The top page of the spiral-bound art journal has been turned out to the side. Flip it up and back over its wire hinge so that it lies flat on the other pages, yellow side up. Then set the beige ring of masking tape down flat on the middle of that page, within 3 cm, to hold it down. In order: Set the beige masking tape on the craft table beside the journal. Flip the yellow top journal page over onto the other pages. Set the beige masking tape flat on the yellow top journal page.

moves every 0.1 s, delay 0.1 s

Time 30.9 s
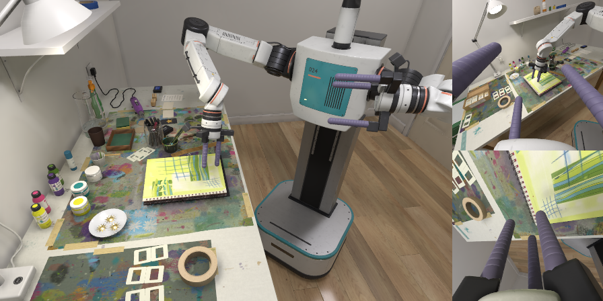C536 R482655438491594467440521577044e465568548 L563574415406507532533499595116e716592415

R506494452501489505500
R506495452502489505500
R506494451502489505500
R505494451501489505500
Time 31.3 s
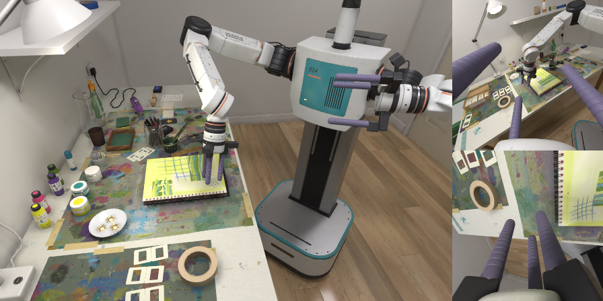C536 R485653416490595469426513566044e471565525 L563574415406507533533499595116e716592415

R505494452501489505500
R504496452501489505500
R504497452502489505500
R503500452501490505500
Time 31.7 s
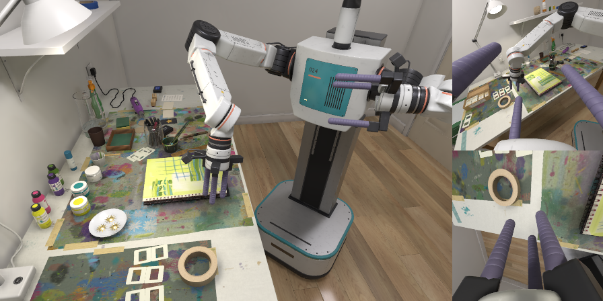C536 R488652394488595471415506553044e480567504 L563574415406507533533499595116e717592415

R501504453501492504500
R499510457500494503500
R497516462499497502500
R495522468499499501500
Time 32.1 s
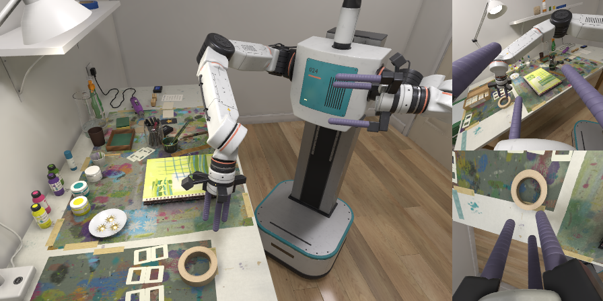C536 R489655373487595472410501543044e492576486 L563574415406507532533499595116e716592415

R493527475
R491527483499500501500
R492521491
R494512497
